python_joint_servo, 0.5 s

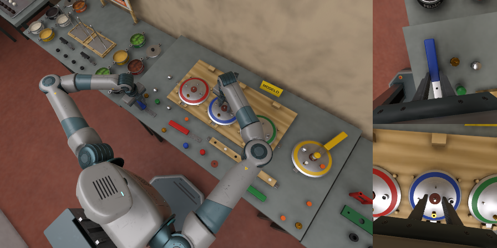R joints 90 3 -88 66 -91 91 -117, 685 56 900, 0 0 -100, 0 -100 0, 47. L joints 115 84 -123 132 -93 83 -38, 396 443 865, 0 0 -100, 100 8 0, 29. Torso joints 641. Base. Camera 254 -238 1961, 19 34 -92, 68 -72 -12
right.servo_j([1.564, 0.058, -1.543, 1.160, -1.591, 1.591, -2.039])
right.gripper.move(0.047)
left.servo_j([2.014, 1.471, -2.144, 2.299, -1.628, 1.443, -0.670])
left.gripper.move(0.029)
torso.move(0.641)
base.move(0.000, 0.000, 0.000)

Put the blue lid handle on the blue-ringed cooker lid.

right.servo_j([1.599, 0.060, -1.526, 1.165, -1.567, 1.623, -2.035])
left.servo_j([2.013, 1.469, -2.144, 2.298, -1.629, 1.442, -0.669])
left.gripper.move(0.019)
